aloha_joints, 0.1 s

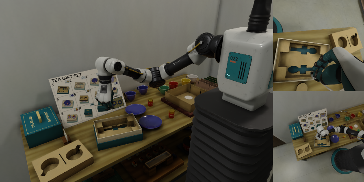R joints 22 46 102 57 -110 -31, 408 -442 178, -32 -30 -90, 64 63 -44, 0, tips 15 42 124, 24 53 125, 7 54 125, -10 43 56, -22 42 51. Torso joints 387. Base. Camera 765 352 673, -49 -76 -43, -83 56 -3
[0.390, 0.805, 1.780, 0.997, -1.927, -0.544, 0.00, 0.015, 0.042, 0.124, 0.024, 0.053, 0.125, 0.007, 0.054, 0.125, -0.010, 0.043, 0.056, -0.022, 0.042, 0.051, 0.387, 0.000, 0.000, 0.000]

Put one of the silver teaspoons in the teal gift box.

[0.365, 0.824, 1.795, 1.032, -1.921, -0.586, 0.00, 0.018, 0.058, 0.118, 0.021, 0.044, 0.122, 0.006, 0.047, 0.121, -0.010, 0.042, 0.056, -0.022, 0.041, 0.052, 0.387, 0.000, 0.000, 0.000]
